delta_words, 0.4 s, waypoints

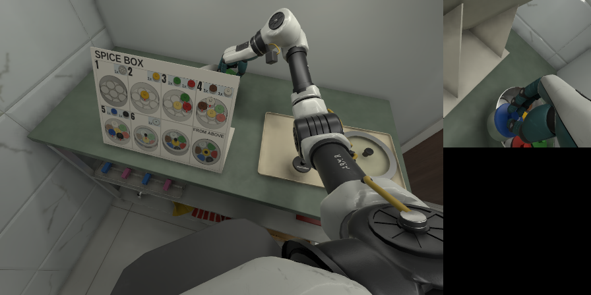R 40 457 557, -13 99 2, -98 -14 15, 7, tips 15 36 124, 24 57 126, 6 59 125, -10 42 56, -22 41 51. Base. Camera 591, 2 85 53, 100 -3 0

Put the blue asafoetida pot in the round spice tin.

R left 80 down 6 away 33 ccw 1 close 7t501513497i499494498m500494497r500500500l501499501
